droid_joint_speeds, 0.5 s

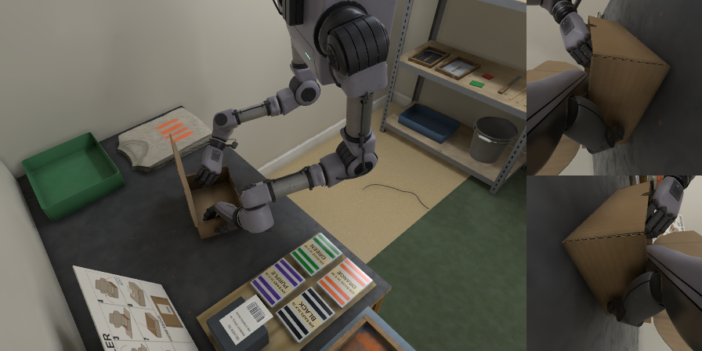R joints -11 -6 94 45 -54 -126, 420 -115 26, 67 3 -74, -1 100 3, 3, tips 10 39 122, 21 56 123, 5 58 125, -12 59 121, -31 60 109. L joints -14 -5 97 50 -52 -124, 405 115 33, 67 -5 -74, -5 99 -11, 16, tips 15 -36 122, 22 -68 125, 5 -67 124, -12 -64 121, -32 -64 110. Torso joints 612. Base. Camera 382 862 978, -14 -70 -70, -97 25 -6

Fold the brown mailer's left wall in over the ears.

[0.00, 0.00, 0.00, 0.00, 0.00, 0.00, 1.00, 0.000, 0.000, 0.000, 0.000, 0.000, 0.000, 0.000, 0.000, 0.000, 0.000, 0.000, 0.000, 0.000, 0.000, 0.000, 0.00, 0.05, 0.00, 0.14, 0.00, -0.01, 1.00, 0.002, -0.004, -0.002, 0.001, 0.002, 0.002, 0.000, 0.003, 0.001, 0.000, 0.000, 0.000, 0.001, 0.007, -0.002, 0.000, 0.000, 0.000, 0.000]
